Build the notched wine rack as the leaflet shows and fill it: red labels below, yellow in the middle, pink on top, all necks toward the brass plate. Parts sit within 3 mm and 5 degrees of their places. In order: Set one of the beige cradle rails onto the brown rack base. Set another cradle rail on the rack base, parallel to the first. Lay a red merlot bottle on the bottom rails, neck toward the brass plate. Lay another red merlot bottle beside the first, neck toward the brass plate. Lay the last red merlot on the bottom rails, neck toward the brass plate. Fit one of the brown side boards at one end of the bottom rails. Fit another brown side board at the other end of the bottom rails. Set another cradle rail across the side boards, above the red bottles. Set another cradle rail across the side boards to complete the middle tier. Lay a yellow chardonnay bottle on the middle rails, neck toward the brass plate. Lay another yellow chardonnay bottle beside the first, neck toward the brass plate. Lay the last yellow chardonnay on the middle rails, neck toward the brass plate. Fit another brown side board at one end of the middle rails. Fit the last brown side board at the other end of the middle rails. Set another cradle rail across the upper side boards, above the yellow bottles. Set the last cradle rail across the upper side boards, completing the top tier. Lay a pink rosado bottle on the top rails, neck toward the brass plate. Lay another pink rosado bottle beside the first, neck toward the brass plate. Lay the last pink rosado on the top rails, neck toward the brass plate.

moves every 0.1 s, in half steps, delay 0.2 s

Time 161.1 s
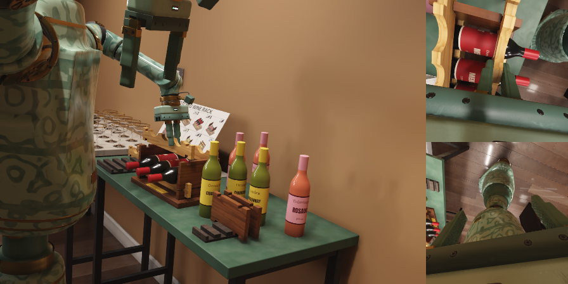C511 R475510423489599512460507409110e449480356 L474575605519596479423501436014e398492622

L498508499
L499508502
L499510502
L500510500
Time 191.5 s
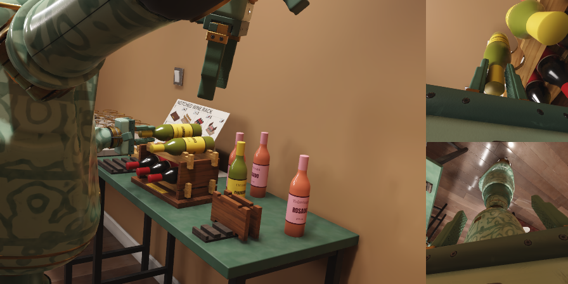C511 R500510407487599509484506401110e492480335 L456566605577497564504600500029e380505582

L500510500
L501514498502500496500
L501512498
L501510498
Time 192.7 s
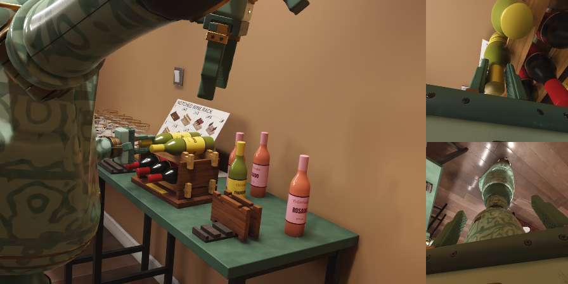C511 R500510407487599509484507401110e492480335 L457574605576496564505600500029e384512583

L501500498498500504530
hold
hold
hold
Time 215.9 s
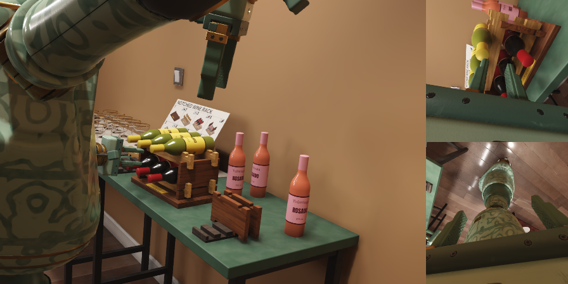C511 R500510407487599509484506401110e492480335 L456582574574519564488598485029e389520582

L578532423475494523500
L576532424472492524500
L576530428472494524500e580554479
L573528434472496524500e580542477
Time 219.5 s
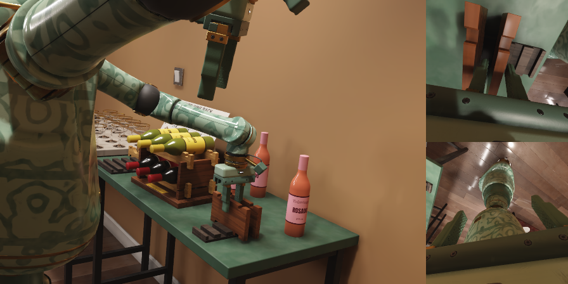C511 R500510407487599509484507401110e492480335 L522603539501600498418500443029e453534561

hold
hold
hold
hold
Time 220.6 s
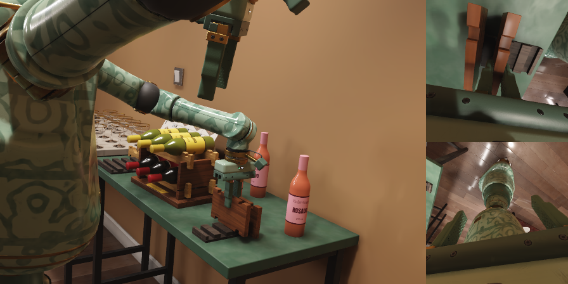C511 R500510407487599509484507401110e492480335 L522596539501600498418500443014e453530563

L500446500
L500464500
L500482500
hold
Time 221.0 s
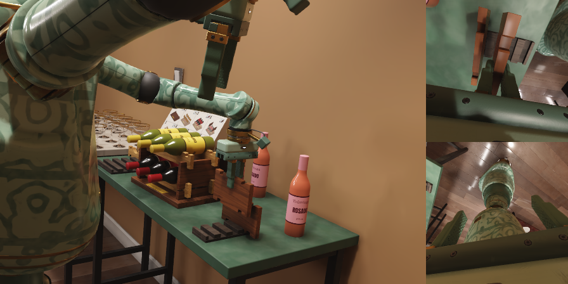C511 R500510407487599509484507401110e492480335 L522584539501600498418500443014e453524566

hold
hold
L496494504500496500500
L490488515500492500500
L484478532498484499500
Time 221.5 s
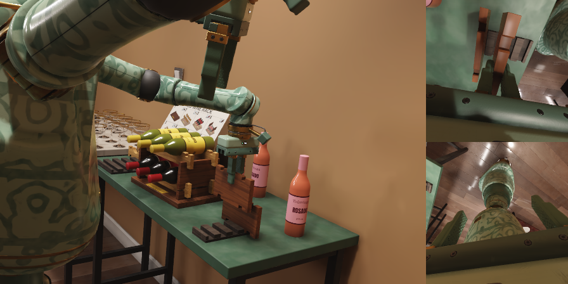C511 R500510407487599509484507401110e492480335 L521582539501600498418500442014e453524566

L476468548496476498500
L471460559496468498500
L469458563496464498500
L474462556497462496500
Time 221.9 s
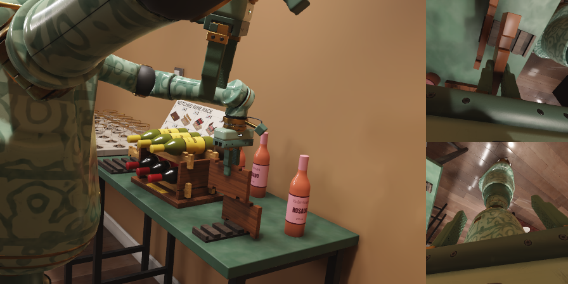C511 R500510407487599509484507401110e492480335 L517576548502600497429499430014e447520572

L480470548499460497500
L486478538500460500500
L488484532500460500500
L492486530501460498500
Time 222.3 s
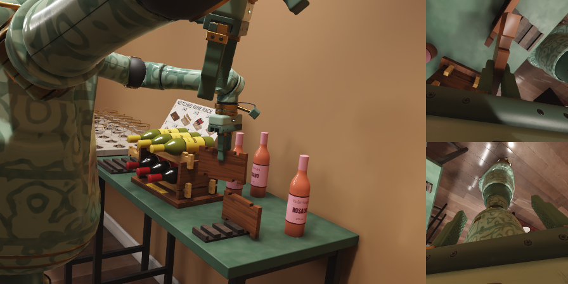C511 R500510407487599509484507401110e492480335 L513570559505600496451499413014e440516577

L493488528503460499500
L493488528502460501500
L493488528502460501500
L491486527501460498500
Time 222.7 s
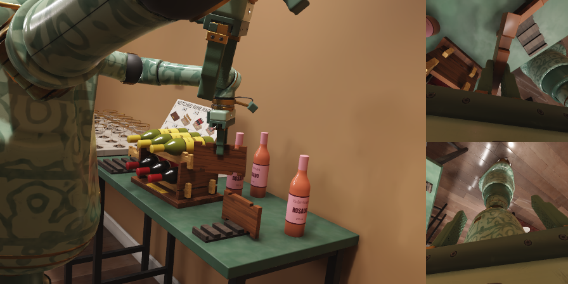C511 R500510407487599509484507401110e492480335 L511568565505600498478500402014e437514579

L490486529501460498500
L487484536500460500500
L483480543501460503500
L478476549501460503500
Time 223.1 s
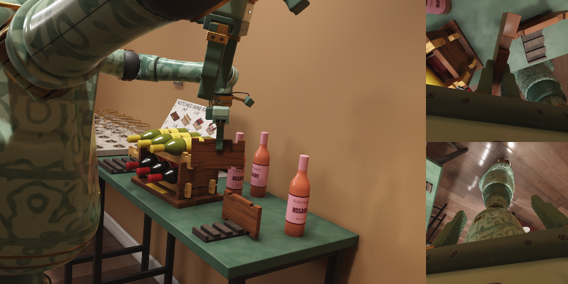C511 R500510407487599509484507401110e492480335 L510565571506600500507500400014e434511580

L472474556501460503500
L467472562499460502500
L466472564498460504500
L469474563498462504500
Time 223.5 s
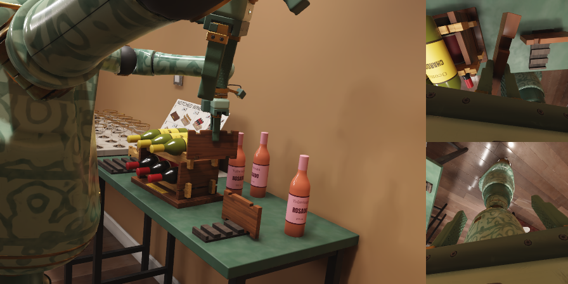C511 R500510407487599509484507401110e492480335 L504560583504600501536500407014e430508582

L471478559498464504500
L475488550499470502500
L482496536499478502500
L488504521500486500500
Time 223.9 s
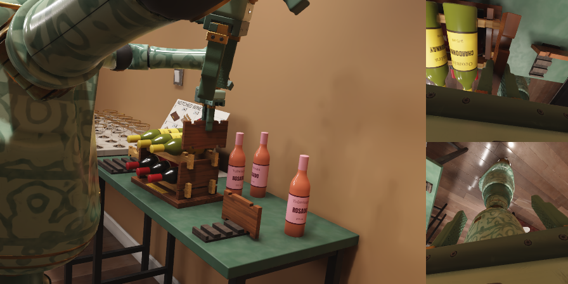C511 R500510407487599509484507401110e492480335 L499556595501600500558499419014e426505584

L493506510
hold
L500500500500500500500
hold
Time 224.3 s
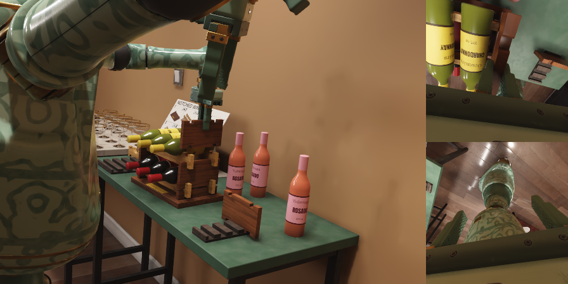C511 R500510407487599509484507401110e492480335 L497557598501600500563499423014e425505584

hold
L500500500
L500502500
L500506500
L500508500498498499500
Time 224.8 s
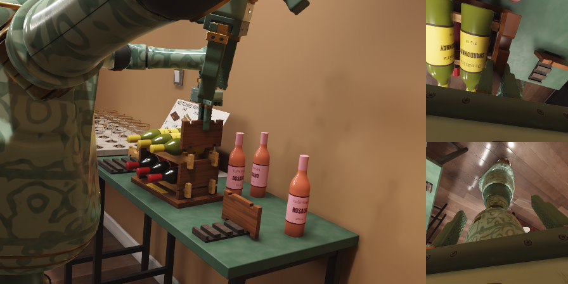C511 R500510407487599509484507401110e492480335 L497558598501600500564499423014e426506584

L500510500
L500510500
L500510500
L500510500
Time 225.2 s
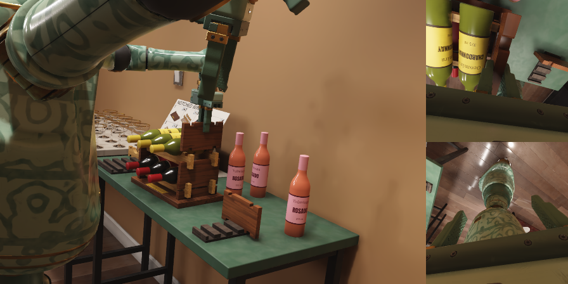C511 R500510407487599509484507401110e492480335 L497560598501600499564498423014e426507584

L498510499
L498510499
L498510499
L500510500
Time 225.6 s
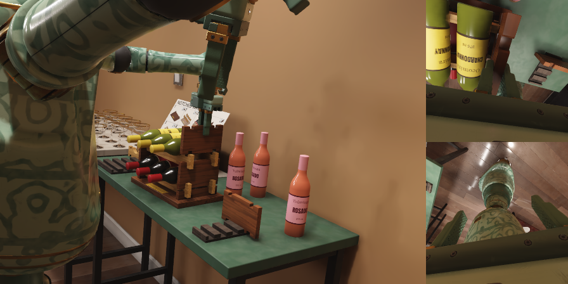C511 R500510407487599509484507401110e492480335 L497562598501600499564499423014e426507584

L500510500
L500510500
L498510499
L498512499
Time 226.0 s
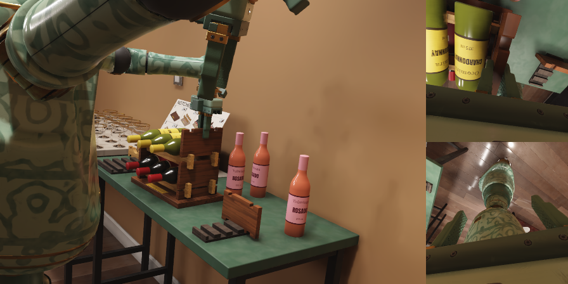C511 R500510407487599509484507401110e492480335 L497565598501600499564499423014e426508583

L500508500
L500504500
hold
hold
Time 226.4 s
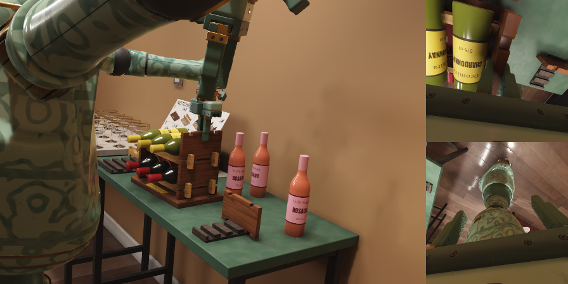C511 R500510407487599509484507401110e492480335 L497567598501600499564499423014e426509583

hold
L498500499500500500516
hold
hold
L500500500
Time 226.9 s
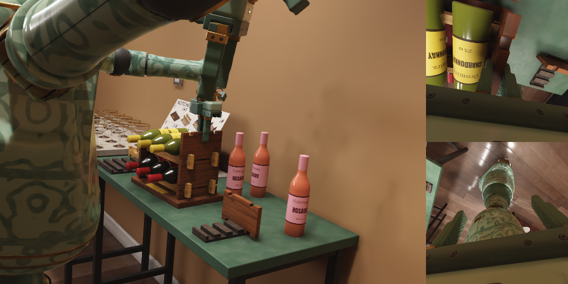C511 R500510407487599509484507401110e492480335 L497567598501600499564499423030e426509583

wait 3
L498490499
L498480499
L501470498500504500500
L504462497500508500500
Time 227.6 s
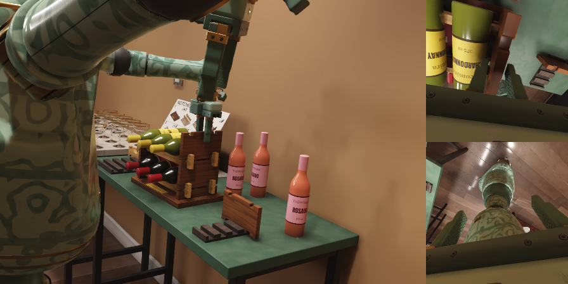C511 R500510407487599509484507401110e492480335 L497566598501600499564499423030e425509583

L508462493500516500500
L512468490499522497500
L515482487500530496500
L516494486500536496500e505496498
